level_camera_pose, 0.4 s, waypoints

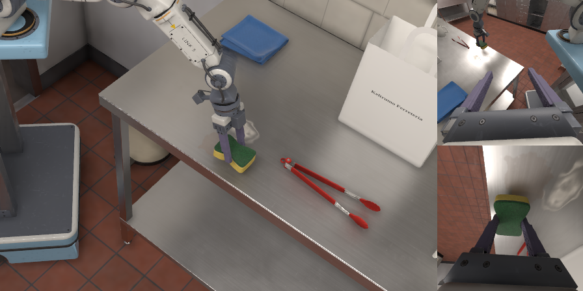R 151 1143 892, 24 95 -19, 61 0 79, 47. L -135 890 1392, 4 48 -87, -99 -7 -9, 80. Camera 1195, 7 78 62, 100 -9 0
R538786473524595481561500579047 L466723598504548413401493491080

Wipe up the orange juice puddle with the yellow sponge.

R538783473524595481561500579046
